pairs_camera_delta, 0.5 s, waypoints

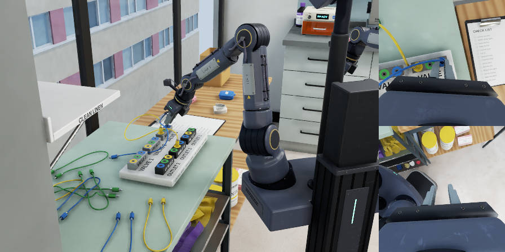R 592 -172 1822, -32 78 54, 50 -35 79, 30. L -84 -21 1804, -43 65 63, 58 -33 74, 11. Base. Camera 788, -1 -92 -40

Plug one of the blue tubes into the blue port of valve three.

R: position x=+1 y=+0 z=-1 rotation rx=+0.0 ry=+0.0 rz=-0.1 | L: position x=+2 y=+19 z=+5 rotation rx=-1.3 ry=+0.7 rz=-1.3 grip=-11 | base forward=+0 left=+0 turn_left=+0.0
